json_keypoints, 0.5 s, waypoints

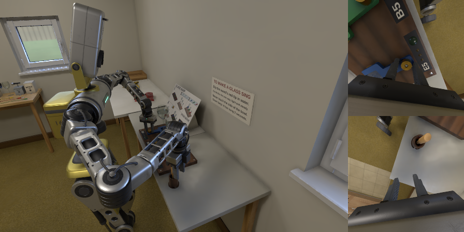R 401 -260 182, 0 0 -100, 65 76 0, 37. L 277 320 52, 0 0 -100, -88 47 0, 36. Base. Camera 324 -833 746, 10 88 -46, 99 -14 -5
{"right": {"points": [400.8, -260.2, 302.2, 382.1, -281.3, 182.1, 419.1, -238.2, 182.2]}, "left": {"points": [276.5, 319.7, 171.7, 252.3, 333.1, 51.7, 301.6, 307.0, 51.8]}, "base": [0.0, 0.0, 0.000]}

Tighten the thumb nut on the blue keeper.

{"left": {"points": [276.7, 319.3, 171.6, 260.4, 313.9, 51.6, 293.1, 325.8, 51.6]}, "base": [0.0, -0.1, 0.000]}
